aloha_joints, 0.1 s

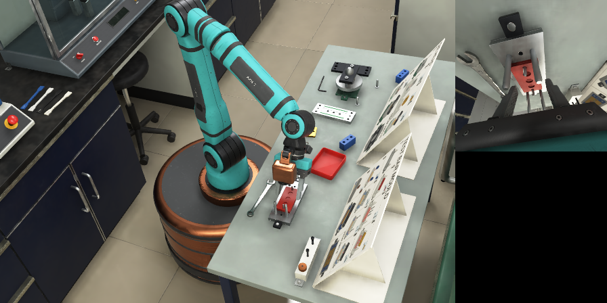R joints 9 -13 128 -35 56 82, 521 -178 46, 15 -50 -85, 96 28 0, 57. Camera 1250 -1071 1370, -53 49 -69, 75 64 -13
[0.155, -0.220, 2.230, -0.607, 0.970, 1.437, 0.52]

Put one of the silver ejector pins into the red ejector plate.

[0.088, -0.290, 2.207, -0.562, 1.002, 1.292, 0.52]
